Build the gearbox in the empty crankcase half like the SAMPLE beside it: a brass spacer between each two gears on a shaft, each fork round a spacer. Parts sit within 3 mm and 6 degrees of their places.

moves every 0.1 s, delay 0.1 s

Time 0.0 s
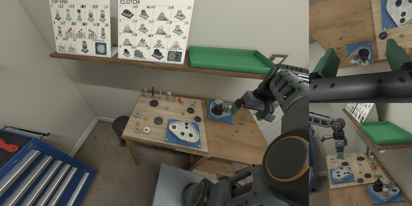C546 R600595318500600499404500528094e549537251

hold
B495500500
B482500500
B467500500
B455500500
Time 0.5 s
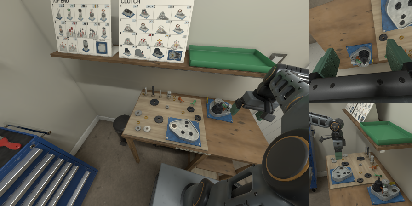C547 R600595318500600499404500528094e550537252

B450500499
B452500499
B460500499
B474500500
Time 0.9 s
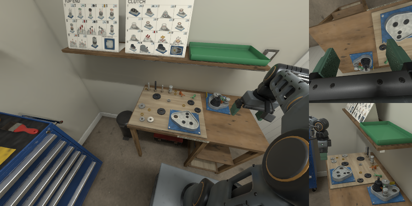C546 R600595319500600499404500528094e550537254

B490500501
B499500507
B501500519
B501500533
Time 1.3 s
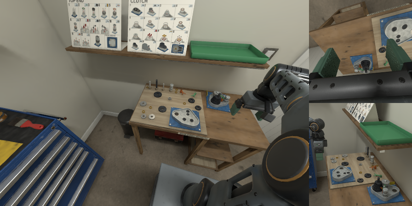C546 R600595318500600499404500528094e549537251

R499500500 B500500544
B500500553
R499500500 B500500561
B500500568
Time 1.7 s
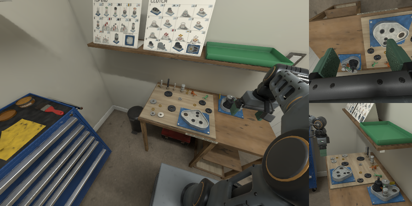C546 R600595319500600499404500528094e550537251

B500500573
B500500575
B500500575
B500500573
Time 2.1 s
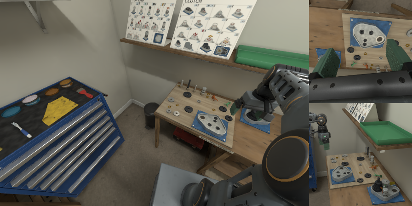C546 R600595319500600499404500528094e550537251

B500500570
B500500564
B500500557
B500500549
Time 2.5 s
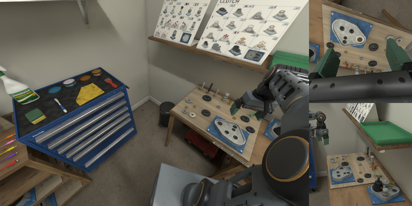C546 R600595319500600499404500528094e550537251

B500500537
B500500525
R501500500 B500500513
R501500499 B503500504
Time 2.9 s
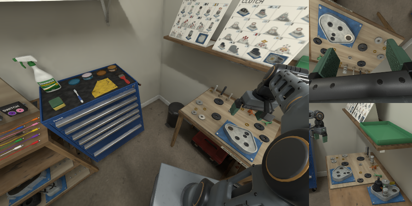C546 R600595319500600499404500528094e549537251

B513500499
B527500499
B540500499
B550500500
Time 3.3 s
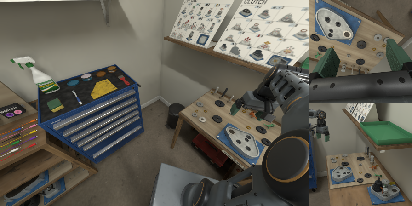C546 R600595318500600499404500528094e549537249

B557500500
R501500502 B558500501
B558500501
R500500500 B553500500
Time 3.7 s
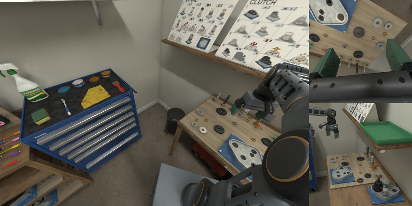C546 R600595319500600499404500528094e548537248

B544500500
B533500500
B520500500
B507500498
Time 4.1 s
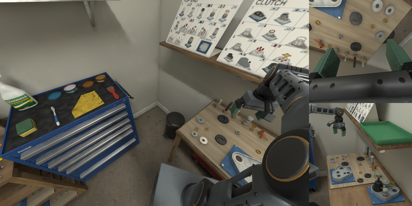C546 R600595318500600499404500528094e549537250

B500500489
B499500474
B500500458
R501500500 B500500445
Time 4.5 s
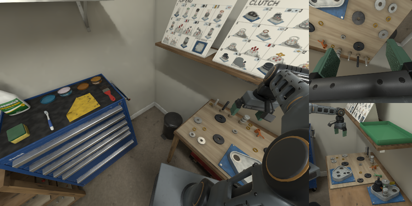C546 R600595318500600499404500528094e549537251

R501500499 B500500437
B500500433
B500500431
B500500435
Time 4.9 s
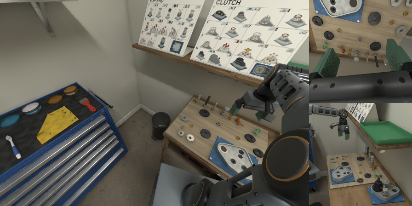C546 R601595318500600499404500528094e549537251

B500500442
B500500455
B500500469
B500500485
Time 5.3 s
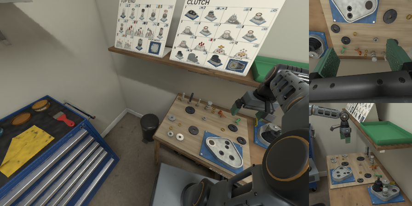C546 R601595318500600499404500528094e549537251

R499500501
hold
hold
hold
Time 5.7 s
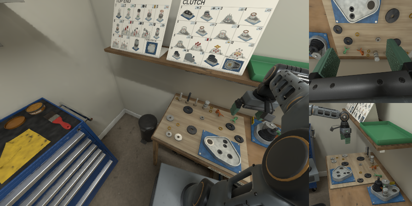C546 R600595319500600499404500528094e549537251

hold
R500502500
R500509500e500509500
R500517500e500518500
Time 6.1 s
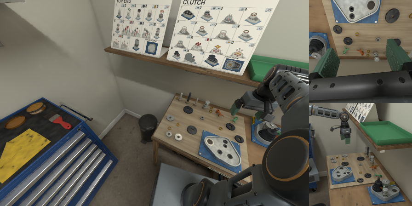C546 R600595319500600499404500528094e549537251

R500522500e500521500
R500524500e500520500
R500524500e500520500
R500520500e500520500
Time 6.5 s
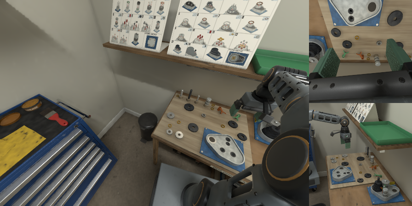C546 R600597319500600499404500528094e550536251

R500519500e500520500
R500518500e500520500
R500516500e500520500
R500510500e500516500
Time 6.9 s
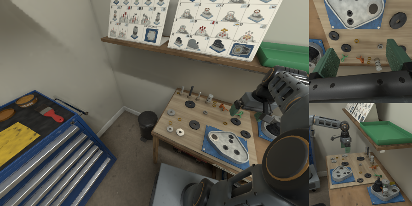C546 R600596319500600499404500528094e549536251

hold
hold
R500500500
hold
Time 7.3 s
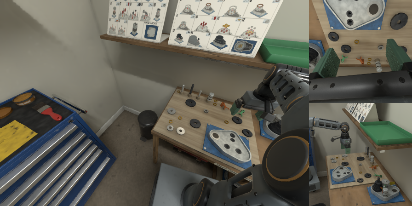C546 R600595319500600499404500528094e549537251

hold
R502513506500500500460
R504527512500500500460
R504537519500502500460
R503542524499505500500
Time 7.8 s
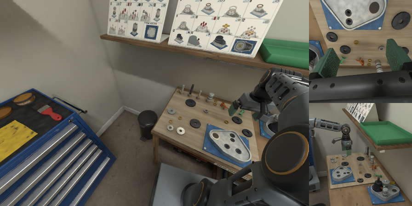C546 R601601321500600499404500528094e551537254

R500539532497515502460
R495532540495525503460
R490518543494534504460
R486506544493540506463
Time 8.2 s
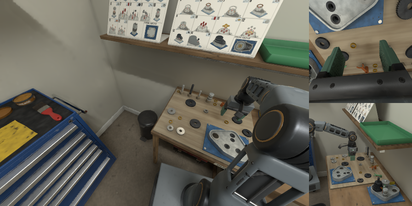C546 R601617335497600494413500549065e559542269

R486501545494543508500
R487500545495543509500
R488499545497543509500
R489500545498543510500
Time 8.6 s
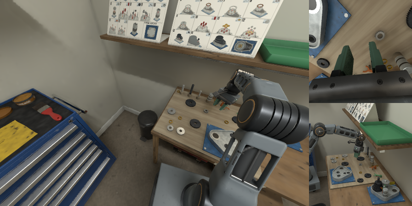C546 R595619355481598491459500591029e566552286

R490499545500543511500
R491499545502543511500
R492499545503544510500
R494499545505543510500
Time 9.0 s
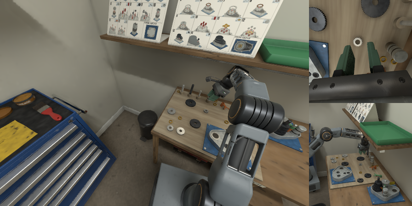C546 R591620375466594508523500597028e570561296

R495498544507543509500
R495498543508543508500
R496498538508539506500
R497498533508535504500
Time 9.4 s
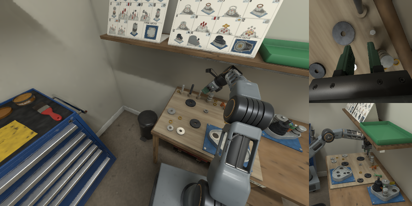C546 R588620394469587538578500563028e569564299

R498498523506526502500
R499498515504517501500
R501498507503508500500
R500499502
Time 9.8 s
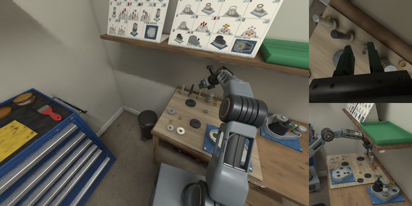C546 R588620405485583554596500527028e565564300

hold
R500500500500500500500
R501501500
R501509501
R501517503
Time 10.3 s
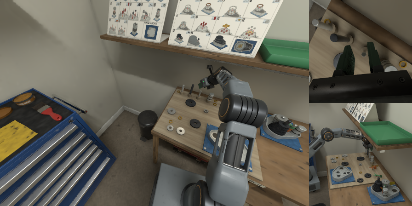C546 R588620406486582556597500525028e565563300

R501522503
R501522501
R500518500
R500513500
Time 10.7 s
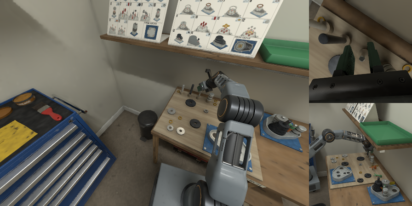C546 R588628407486582555597500525028e566566302

hold
R500502500
hold
hold
hold
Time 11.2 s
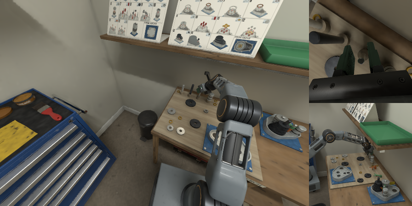C546 R588632407486582556597500525028e566567302

hold
hold
R500500500500501500472
hold
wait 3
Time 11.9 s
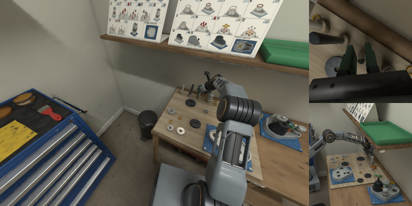C546 R588632407486582556597500524015e566567302

hold
R500492500
R500479499
R502471489
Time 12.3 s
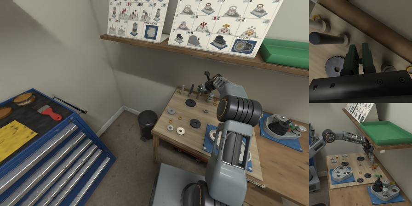C546 R588631407486582556597500524011e566567302

R506473472
R510478458
R511486451
R511492448
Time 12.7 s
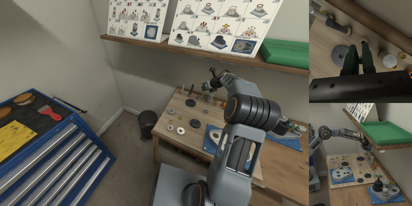C546 R590619396486582556597500524011e564556292

R512494447
R512495447499501500500
R512496446
R512498446
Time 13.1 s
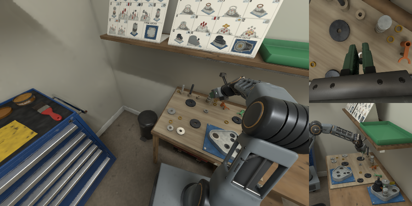C546 R595616373486582556597500524011e562545275

R512500446
R511503447
R511505447500501500500
R512507447
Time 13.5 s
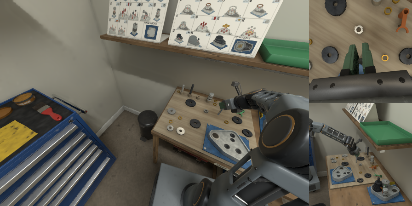C546 R600615349487582556597500523011e557539261

R512508447
R512508449
R511507453
R508506463499501500500
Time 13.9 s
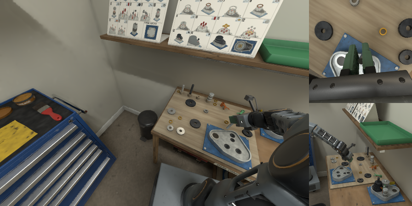C546 R604618326487581557597500522011e552537251

R505505474
R503503486
R502501495
hold
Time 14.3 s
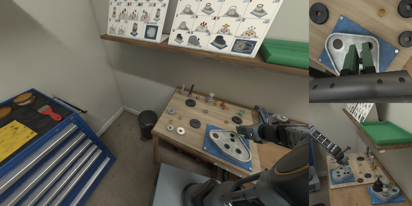C546 R607620314487581557598500522011e550537248

hold
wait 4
R500501499
R499503499
R499505499
